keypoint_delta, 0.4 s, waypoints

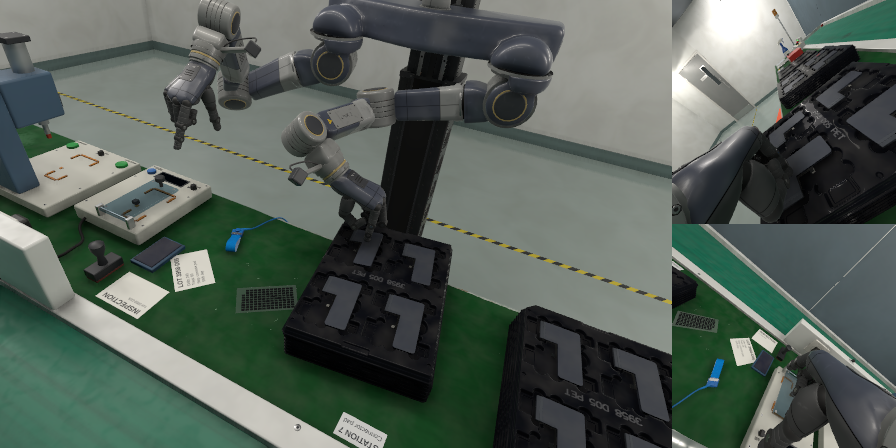R -259 356 758, 0 100 -1, -45 -1 -90, 72, tips 15 -12 123, 15 106 124, 6 44 74, -10 40 66, -22 39 59. L 105 482 615, 20 98 -8, -91 22 34, 0, tips 21 -44 80, 17 -48 124, 6 -43 75, -10 -40 67, -23 -38 60. Camera 563, 5 60 80, 100 -9 0

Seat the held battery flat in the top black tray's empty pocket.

R500500499498500497502500505t500500500i500500501m500500499r500499500l500500500 L500500499499501502499501502t500500500i499498501m500500500r501501500l500500500
